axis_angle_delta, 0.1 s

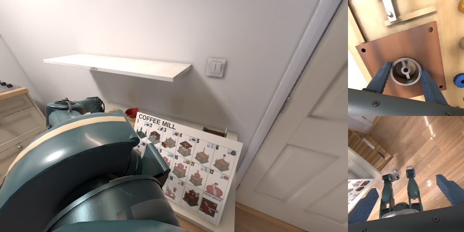R 391 -143 418, 0 0 -100, 0 -100 0, 110. L 41 800 32, 1 0 -100, 100 8 1, 55. Base. Head 57 34. Camera 77 74 559, 45 69 -56, 84 -54 0

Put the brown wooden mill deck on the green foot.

right position: 0.0 0.0 0.0
left position: 0.0 0.1 0.1; rotation: -0.39 -0.28 0.88 0.1; gripper: 4.5
base: 0.0 0.0 0.0
